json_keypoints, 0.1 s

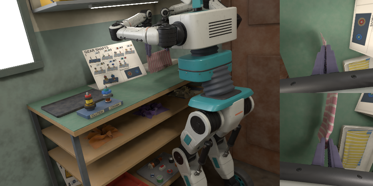R 521 -135 181, 11 -2 -99, 97 22 10, 9. L 478 57 184, 11 -3 -99, 97 22 11, 3. Base. Camera -799 937 429, 81 -49 -31, -55 -83 -14
{"right": {"points": [507.9, -132.6, 300.6, 507.5, -138.7, 179.9, 535.4, -132.3, 182.9]}, "left": {"points": [464.4, 60.6, 302.9, 489.2, 60.0, 185.0, 467.1, 55.0, 182.5]}, "base": [0.0, 0.0, 0.000]}

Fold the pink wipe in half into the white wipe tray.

{"right": {"points": [507.9, -132.6, 300.5, 509.2, -138.3, 180.0, 533.6, -132.7, 182.6]}, "left": {"points": [464.4, 60.7, 302.9, 490.5, 60.3, 185.1, 465.8, 54.8, 182.3]}}
